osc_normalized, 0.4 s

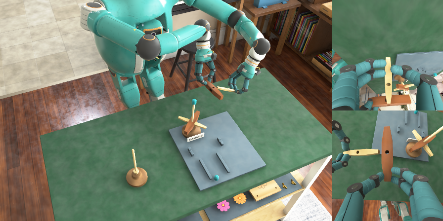R 439 79 942, 47 -19 -86, -10 -98 16, 12, tips 0 -15 145, 12 16 146, -12 13 146. L 525 182 884, -3 -47 -88, 95 -29 12, 8, tips 0 14 130, 12 -11 130, -12 -11 131. Base. Camera 1143 -679 1864, -54 40 -74, 60 80 0

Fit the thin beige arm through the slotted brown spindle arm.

[-0.121, -0.014, -0.315, 0.146, 0.007, 0.037, 1.00, 0.000, 0.000, 0.000, 0.000, 0.000, 0.000, 0.000, 0.000, 0.000, 0.000, 0.000, 0.000, 0.000, 0.000, 0.000, 1.00, 0.000, 0.000, 0.000, 0.000, 0.000, 0.000, 0.000, 0.000, 0.000, 0.000, 0.000, 0.000]
